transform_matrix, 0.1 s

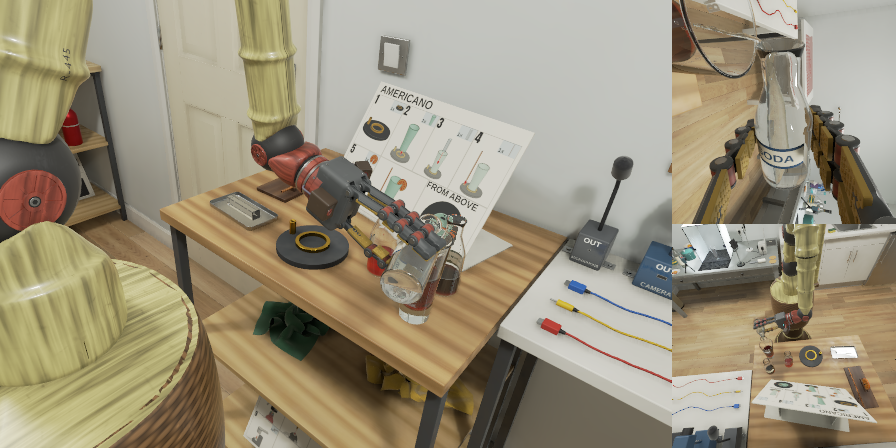R 399 -247 183, -4 -95 -31, -2 -31 95, 54. Base. Camera -89 -466 535, 70 51 -50, 61 -79 6
matrix: 0.999 -0.025 -0.036 0.399 -0.042 -0.306 -0.951 -0.247 0.013 0.952 -0.307 0.183; gripper: 0.054
base: 0.000 0.000 0.000

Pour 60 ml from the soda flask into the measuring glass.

matrix: 0.981 -0.188 -0.037 0.397 -0.093 -0.297 -0.950 -0.243 0.168 0.936 -0.309 0.171; gripper: 0.044
